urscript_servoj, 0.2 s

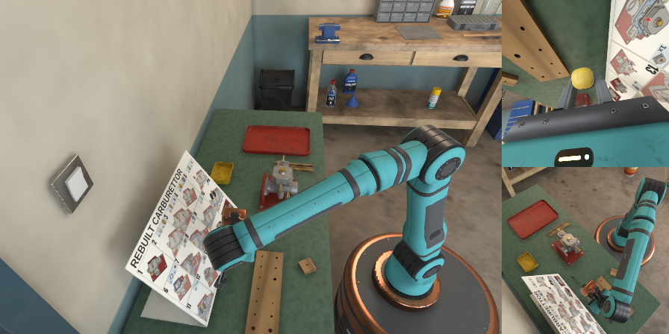R joints -45 13 91 -26 90 122, 610 402 74, 14 -49 -86, 96 28 0, 32. Camera 337 846 871, 33 -67 -66, -91 -41 -4
servoj([-0.7778, 0.2353, 1.5955, -0.4601, 1.5788, 2.1294])
rq_move(181)

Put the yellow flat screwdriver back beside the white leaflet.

servoj([-0.7906, 0.2561, 1.6341, -0.4514, 1.5266, 2.1671])
rq_move(186)
